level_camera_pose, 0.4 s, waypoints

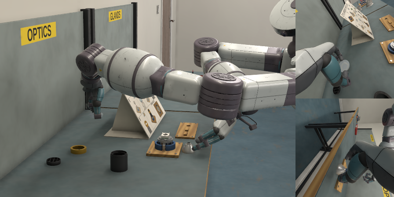R 193 563 1718, -79 59 19, -24 -1 -97, 45, tips 21 13 154, 21 103 155, 9 54 92. L -184 446 1654, 0 100 0, 25 0 -97, 27, tips 25 -26 133, 25 -91 134, 9 -56 79. Base. Camera 600, 0 22 97, 100 -1 0
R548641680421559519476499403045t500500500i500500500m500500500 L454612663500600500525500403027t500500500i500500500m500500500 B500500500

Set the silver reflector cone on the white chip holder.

R542646681421559519476499403039t500505500i500495500 L454612663500600500525500403012t501496499i501505499
